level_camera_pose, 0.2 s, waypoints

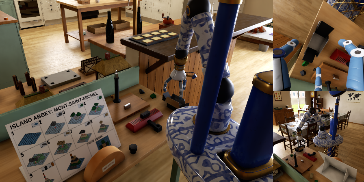R 254 668 1135, 0 100 -1, -76 -1 -65, 120, tips 0 -68 147, 59 34 147, -59 34 147. Base. Camera 1573, 1 51 86, 100 -2 0
R564667534500600499424499435120t500500500i500500500m500500500 B500500500

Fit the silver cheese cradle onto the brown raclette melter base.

R562674535500600500426500433121i501500500m499500500
